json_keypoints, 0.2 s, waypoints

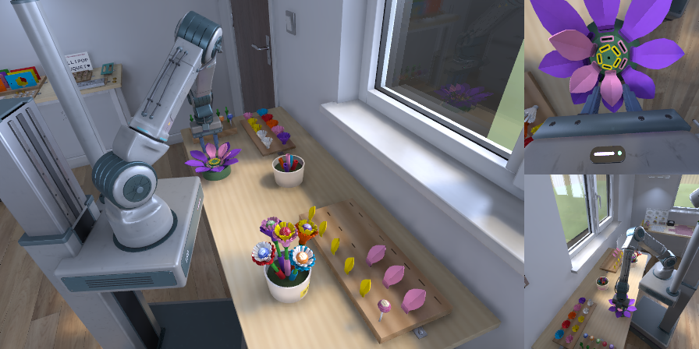R 160 489 58, -2 8 -100, -95 -30 -1, 39. Base. Camera 410 -601 704, -4 81 -59, 100 -1 -9
{"arm": {"points": [162.2, 479.8, 177.4, 188.4, 497.8, 57.9, 131.8, 480.0, 57.5]}, "base": [0.0, 0.0, 0.000]}

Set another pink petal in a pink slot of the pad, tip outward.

{"arm": {"points": [162.3, 480.0, 177.3, 190.8, 498.5, 57.8, 129.6, 479.3, 57.5]}, "base": [-0.3, 0.0, 0.000]}
